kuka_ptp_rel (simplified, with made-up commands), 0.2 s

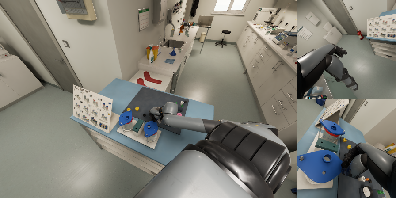R joints -20 60 -18 117 24 -40 36, 440 -362 169, 0 1 -100, 100 7 0, 19, tips 15 29 123, 25 65 124, 6 63 123, -13 40 61. L joints -24 71 65 127 90 -97 16, 370 480 601, 0 0 -100, -100 0 0, 96, tips 17 13 122, 29 -106 123, 6 -107 125, -18 -107 121. Torso joints 930. Base. Head -38 45. Camera 113 -52 827, 56 -44 -71, -62 -79 0

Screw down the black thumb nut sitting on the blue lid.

R: PTP_REL {A1 0.98, A2 -14.43, A3 1.18, A4 -0.48, A5 -17.93, A6 -16.13, A7 16.77}
R: GRIP(4.2)
R: SET_ring({ring_x 0.0, ring_y 0.0, ring_z -1.7})
L: PTP_REL {A1 0.02, A2 0.14, A3 -0.07, A4 0.16, A5 0.00, A6 0.03, A7 0.26}
